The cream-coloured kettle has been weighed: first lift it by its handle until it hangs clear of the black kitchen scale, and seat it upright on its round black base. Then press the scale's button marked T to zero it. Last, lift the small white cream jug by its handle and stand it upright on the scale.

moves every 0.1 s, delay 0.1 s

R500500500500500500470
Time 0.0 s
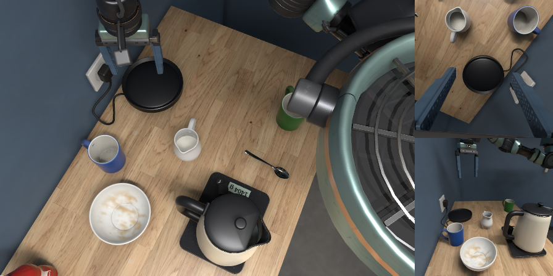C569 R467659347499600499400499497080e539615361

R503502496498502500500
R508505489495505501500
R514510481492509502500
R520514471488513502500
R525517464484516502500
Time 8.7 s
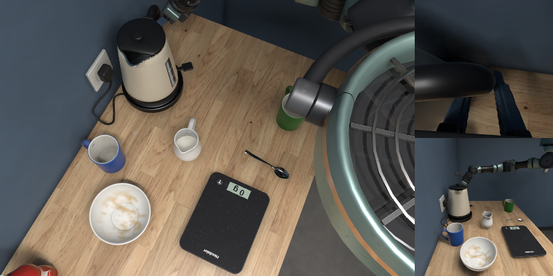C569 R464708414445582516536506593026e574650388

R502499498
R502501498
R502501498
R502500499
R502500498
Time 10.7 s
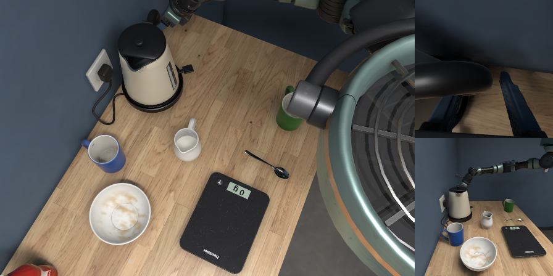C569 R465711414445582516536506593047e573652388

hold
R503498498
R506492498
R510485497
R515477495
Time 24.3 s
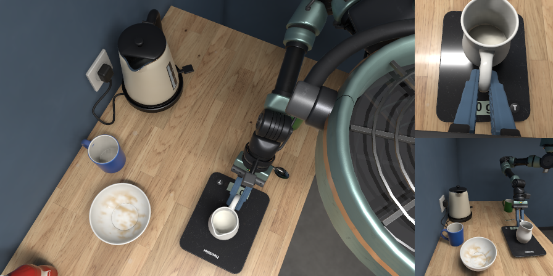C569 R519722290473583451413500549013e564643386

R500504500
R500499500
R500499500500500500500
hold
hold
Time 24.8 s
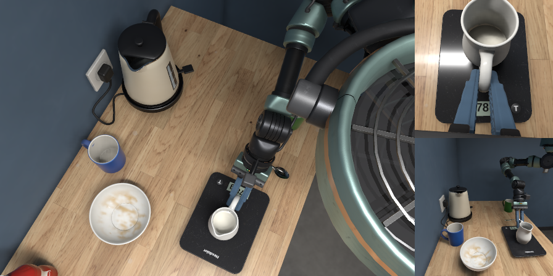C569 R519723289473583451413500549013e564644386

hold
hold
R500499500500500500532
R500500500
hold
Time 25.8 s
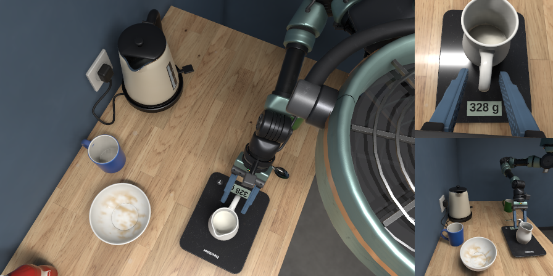C569 R519722290473583451413500549045e565643386

R510470515500499499500
R510463516500499498500
R510458515499498497500
R509458514499497496500
R508460512499498496500
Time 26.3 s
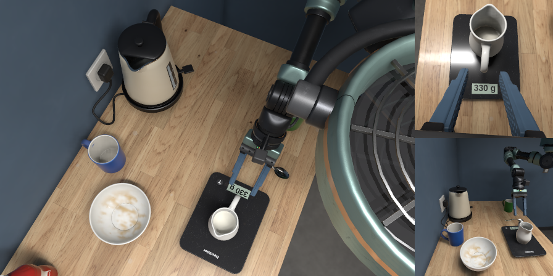C569 R524705298475583450412502547045e575622389

R507467509498498497500
R506476506498498498500
R503487503
R501496501
hold
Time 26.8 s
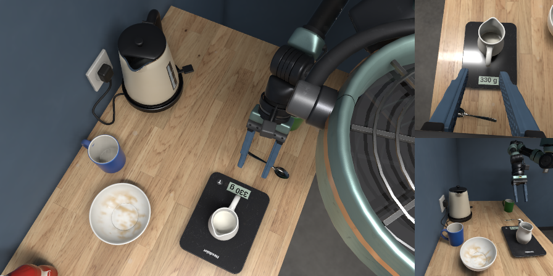C569 R527689303481583448411507544045e587614390

hold
R500500500
hold
hold
hold
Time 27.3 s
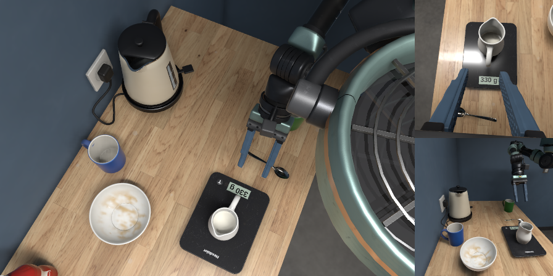C569 R527689303481583448411507544045e587614390

hold
hold
hold
hold
hold
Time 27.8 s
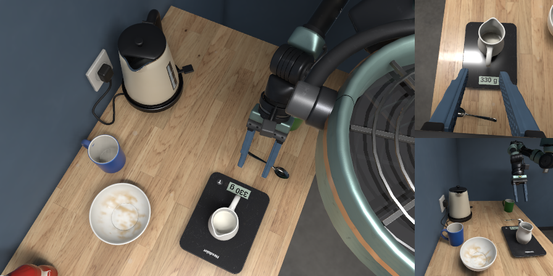C569 R527689303481583448411507544045e587614390

hold
hold
hold
hold
hold
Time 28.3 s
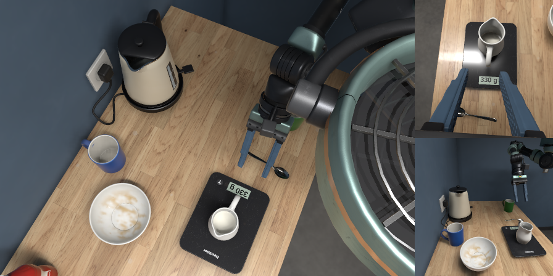C569 R527689303481583448411507544045e587614390

done
